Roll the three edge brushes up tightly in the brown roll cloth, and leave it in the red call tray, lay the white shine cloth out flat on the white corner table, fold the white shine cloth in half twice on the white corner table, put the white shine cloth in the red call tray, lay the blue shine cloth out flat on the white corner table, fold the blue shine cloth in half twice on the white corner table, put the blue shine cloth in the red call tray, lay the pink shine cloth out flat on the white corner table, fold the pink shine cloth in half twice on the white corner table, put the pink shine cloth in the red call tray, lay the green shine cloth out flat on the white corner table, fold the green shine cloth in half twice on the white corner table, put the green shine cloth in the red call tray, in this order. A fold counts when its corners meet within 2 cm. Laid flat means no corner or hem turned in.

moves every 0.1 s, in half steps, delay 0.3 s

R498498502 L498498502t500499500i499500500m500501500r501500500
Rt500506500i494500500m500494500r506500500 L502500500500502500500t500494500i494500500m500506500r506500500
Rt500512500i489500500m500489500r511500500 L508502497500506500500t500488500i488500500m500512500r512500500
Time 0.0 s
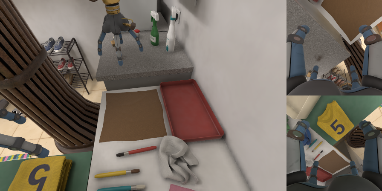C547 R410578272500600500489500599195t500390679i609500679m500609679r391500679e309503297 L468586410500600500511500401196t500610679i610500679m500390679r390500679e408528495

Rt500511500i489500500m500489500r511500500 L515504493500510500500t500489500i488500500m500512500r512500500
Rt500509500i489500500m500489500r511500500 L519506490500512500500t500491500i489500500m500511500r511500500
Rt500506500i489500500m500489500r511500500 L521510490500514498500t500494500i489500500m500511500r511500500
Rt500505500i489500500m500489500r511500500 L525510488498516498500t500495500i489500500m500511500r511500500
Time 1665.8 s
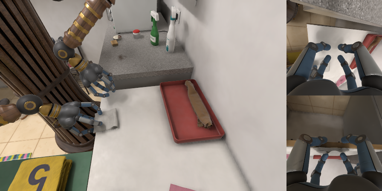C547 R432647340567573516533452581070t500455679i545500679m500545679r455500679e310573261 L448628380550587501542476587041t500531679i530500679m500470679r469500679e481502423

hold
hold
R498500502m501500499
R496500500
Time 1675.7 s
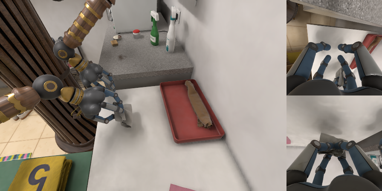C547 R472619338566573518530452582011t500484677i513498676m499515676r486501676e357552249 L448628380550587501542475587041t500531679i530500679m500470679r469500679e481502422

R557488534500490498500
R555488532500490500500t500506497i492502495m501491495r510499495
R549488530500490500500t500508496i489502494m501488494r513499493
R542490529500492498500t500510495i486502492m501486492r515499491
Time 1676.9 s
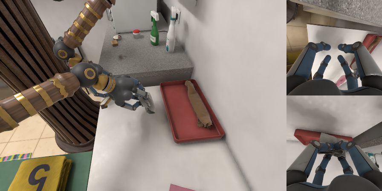C547 R496615351562573527519452586011t500484677i513498676m499515676r486501676e385545255 L448628380550587501542475587041t500531679i530500679m500470679r469500679e481502422

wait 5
L498498502
Re506496500 Le500502506
Re506498498 Le501502510
R498496502e506504498 Le499502512
Re504506498 L500496502e499502514
Re504506498 Le499504514
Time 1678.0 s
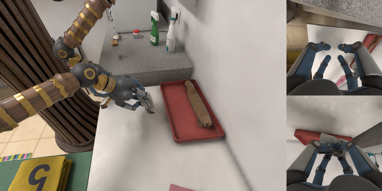C547 R496615351563573527519452586011t500484677i513498676m499515676r486501676e385545254 L448628380550587501542476587041t500531679i530500679m500470679r469500679e481502423

Re504508498 Le497506514
Re506510498 Le497508516
Re504508498 Le495506516
Re504506500 Le497506514
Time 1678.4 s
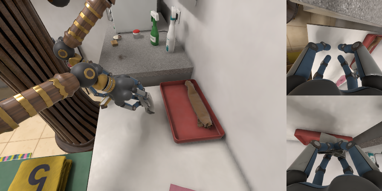C547 R496615351563573527519452586011t500484677i513498676m499515676r486501676e385547254 L448628380550587500542476588041t500531679i530500679m500470679r469500679e480503426

R500498504e504506500 Le497506512
R500500504e504506500 L498500502e497506508
Re502506500 L498502502e498506506
Le500504504
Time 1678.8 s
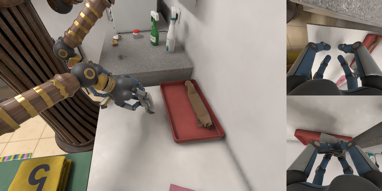C547 R496615351563573527519452586011t500484677i513498676m499515676r486501676e386548253 L448628380550587501542476588041t500531679i530500679m500470679r469500679e479504429

hold
hold
hold
hold
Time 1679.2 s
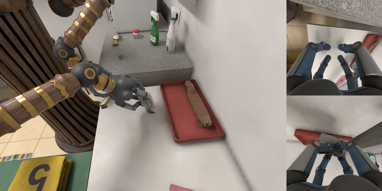C547 R496615351563573527519452586011t500484677i513498676m499515676r486501676e386549253 L448628380550587501542475587041t500531679i530500679m500470679r469500679e479504429

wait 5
R509498509500498500500
R519498515500496500500
R530498520500494500500
R538498525500492500500
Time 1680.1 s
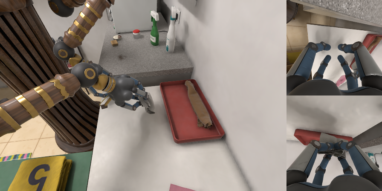C547 R497615352562573528518452586011t500484677i513498676m499515676r486501676e387549253 L448628380550587501542475587041t500531679i530500679m500470679r469500679e479504429

R542496527500492500500
R545496531500490498500
R547496530498490498500
R546496528498490500500t500506497i491502496m501491496r510499495e551482530
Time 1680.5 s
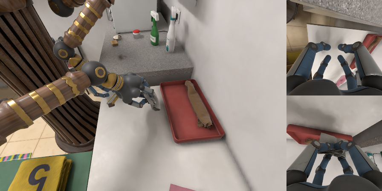C547 R505615356560573531514452586011t500484677i513498676m499515676r486501676e395548257 L448628380550587501542475587041t500531679i530500679m500470679r469500679e479504429

R544496527500488500500t500508496i489502494m501488494r513499493e544482527 Le500500500
R540496527502488498500t500506497i491502495m501491495r510499495e538488525
R538498525500488498500t500508495i488502493m501488493r513500492e536492523
R536498521500486500500t500511494i486502491m501485491r516500490e534496523
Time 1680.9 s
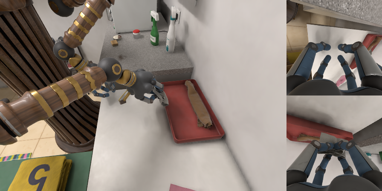C547 R516615362558573536506452588010t500484677i513498676m499514676r486500676e405544263 L448628380550587501542475588041t500531679i530500679m500470679r469500679e479504429

R536500521500484500500t500506497i493502496m501492496r509500495e532500524
R536498521500482498500e532504524
R534498521500482498500e530512524
R534498519502480498500e526524522
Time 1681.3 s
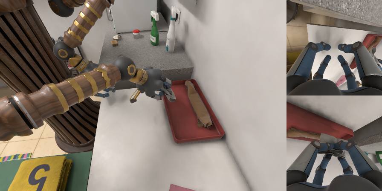C547 R524615367553573542497452588010t500485677i513498676m499514676r486501676e412542268 L448628380550587501542475587041t500531679i530500679m500470679r469500679e479504429

R532498520502480498500i492502496
R530498518500480500500
R526502518500478500500
R523498516502480498500
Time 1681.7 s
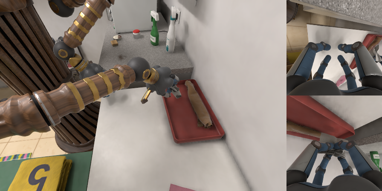C547 R532614372547572551483451586010t500485677i513498676m499514676r486501676e417546273 L448628380550587501542476587041t500531679i530500679m500470679r469500679e479504429

R519500517502480498500
R517500515500478498500t500507496i491502494m501490495r511499494
R517500515500476498500t500506497i492502495m501492496r510499495
R515500515500476498500
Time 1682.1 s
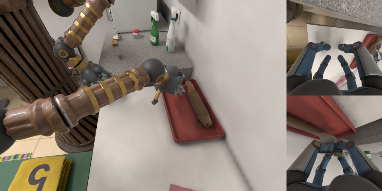C547 R537615375538572558469451581010t500485677i513498676m499514676r486501677e422554278 L448628380550587501542475587041t500531679i530500679m500470679r469500679e478504429

R513502515500476500500t500507496i491502495m501491495r511500494e529524540
R511500513502478500500t500506497i492502496m501492496r510500495e531516540
R509500511502478500500
R507502509500476500500
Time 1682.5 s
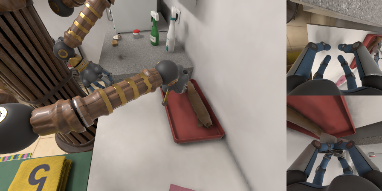C547 R540615378527571565454451574010t500485677i513498676m499514676r486500677e428560286 L448628380550587501542475587041t500531679i530500679m500470679r469500679e478504429

R505502510500476500500
R505502510500476498500t500508496i489502494m501488494r513499493
R503502508498476498500t500510495i486502492m501486492r516499491
R503502508498476500500t500512493i483502490m501483490r519499489
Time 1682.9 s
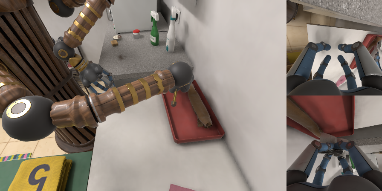C547 R542616380515570569442450564010t500485677i513498676m499514676r486501677e434563294 L448628380550587501542475587041t500531679i530500679m500470679r469500679e478504429

R503502508500478500500t500514492i480502488m501480488r522499487
R501502508500480500500t500516490i478502485m501478485r524499484
R500502506498484500500t500514491i480502487m501480487r522499486
R500500504498488500500t500512493i484503490m502483490r519499489
